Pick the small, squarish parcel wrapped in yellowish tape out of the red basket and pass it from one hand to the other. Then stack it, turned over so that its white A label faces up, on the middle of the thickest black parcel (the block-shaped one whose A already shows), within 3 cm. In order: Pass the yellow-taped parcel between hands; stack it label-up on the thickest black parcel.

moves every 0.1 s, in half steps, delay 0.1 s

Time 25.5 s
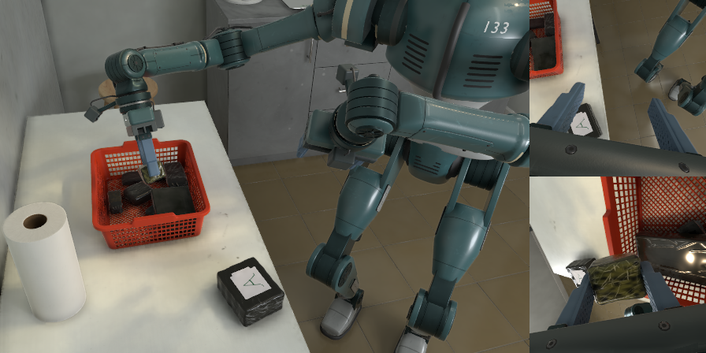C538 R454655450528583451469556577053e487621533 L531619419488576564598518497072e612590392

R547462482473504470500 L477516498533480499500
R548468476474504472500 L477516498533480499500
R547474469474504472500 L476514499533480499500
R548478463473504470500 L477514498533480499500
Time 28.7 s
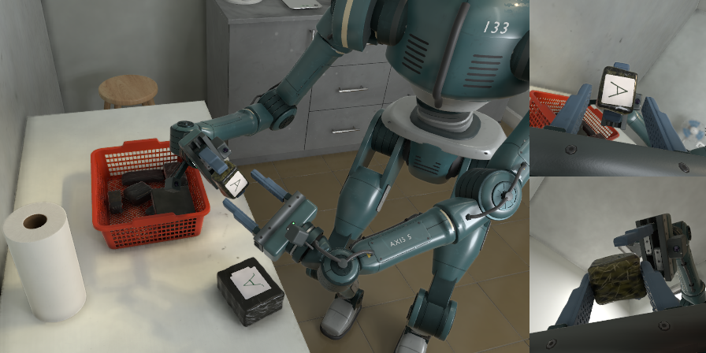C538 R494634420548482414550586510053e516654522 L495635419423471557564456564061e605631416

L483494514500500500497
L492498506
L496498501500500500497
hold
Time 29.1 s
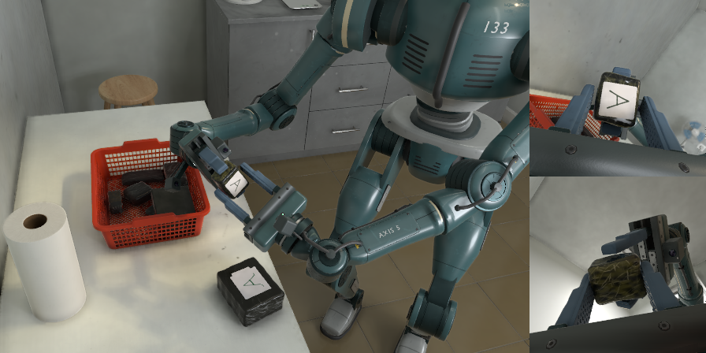C538 R494634420548482414550586510053e516654522 L492634422423471557564457564052e601629419

L500500500500500500497
hold
L500502500500500500497
L500500500
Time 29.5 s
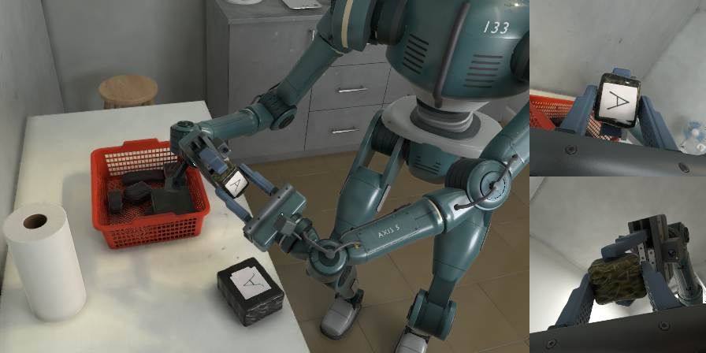C538 R494634420548482414550586510053e516654522 L492634422423471557564457564046e600628419

L500498500500500500497
hold
R500502500500500500522
L501500502500500500500
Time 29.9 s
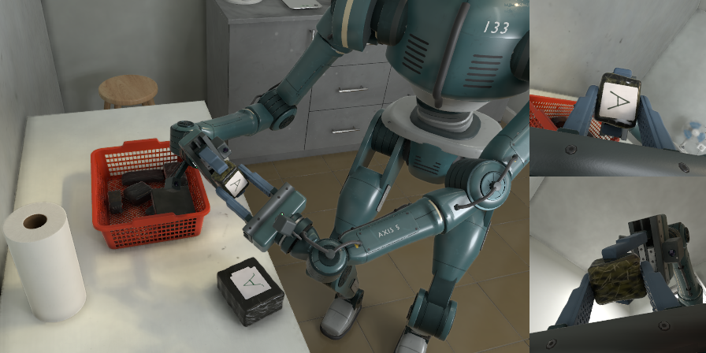C538 R494634419548482414549586510053e516654522 L492634422423471557564456564045e600628419

hold
hold
hold
R496500508
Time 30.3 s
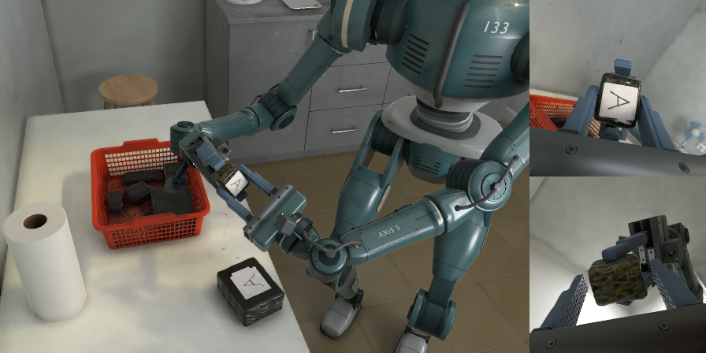C538 R494634420548482414549586510075e516654522 L492634422423471557564456564045e601629419

R491502518
R481506534
R473510548
R466514562 L500502497497500497500
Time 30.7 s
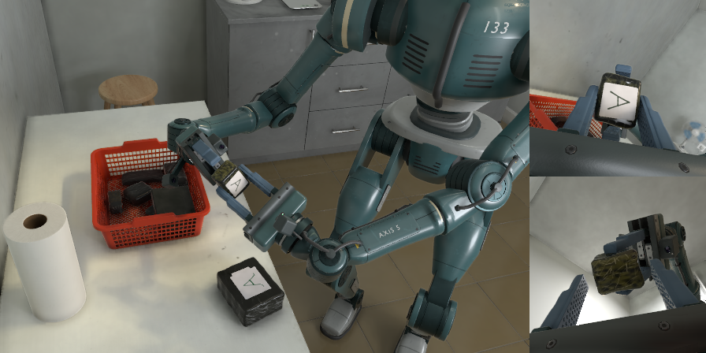C538 R491635425548482414549586510075e516654524 L492634422423471557564456564045e601629419

R461516569500500500535 L502506496493500495500
R464512566 L505514493488498492500
R470510555 L507520489483498488500
R479508538 L510526487477498485500
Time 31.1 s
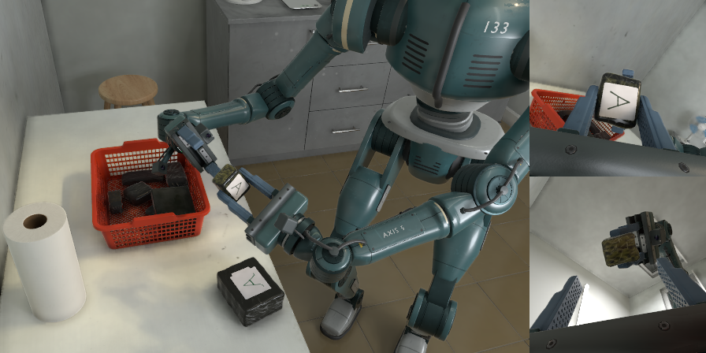C538 R483638439548483414549586510095e515652532 L493636421422479558561458567045e603629417

R485504523 L510528484472498482500
R495502509 L512532483471498480500
R500502503 L512532480472498479500
L512532480472498479500
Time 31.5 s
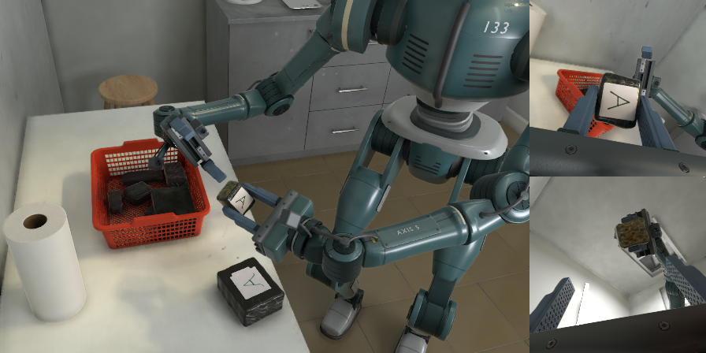C538 R481639443548483414549586510110e515651534 L495642417419502559555464576045e609628410

R500500500 L512532480469498479500
L513532481469500479500
L516532482472500479500
L517532483472502479500
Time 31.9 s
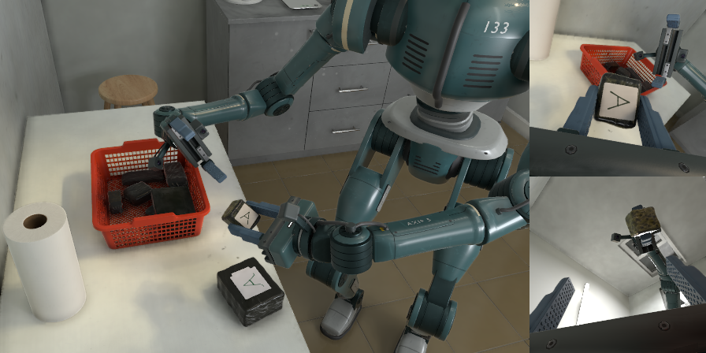C538 R481639443548483414549586510110e515651534 L498649413421528555549474583045e613624403

L519532482471504477500
L519530482471504477500
L520530481472504479500
L522530482474506478500
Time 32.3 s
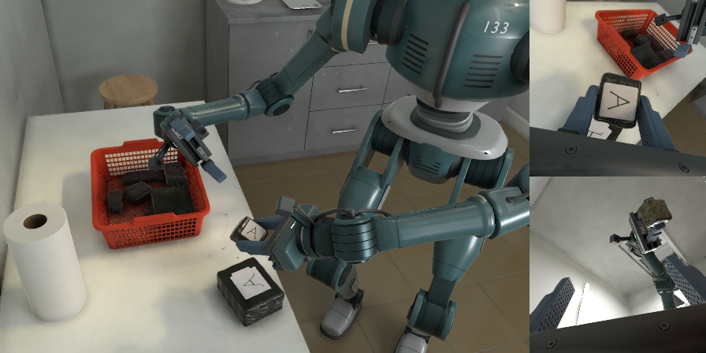C538 R481639443548483414549586510110e515651534 L502656409429551548548484587045e614616398

L522530482472506476500
L522528482474506478500
L522528482474506478500e487462497
L519524482476504481500e486468499
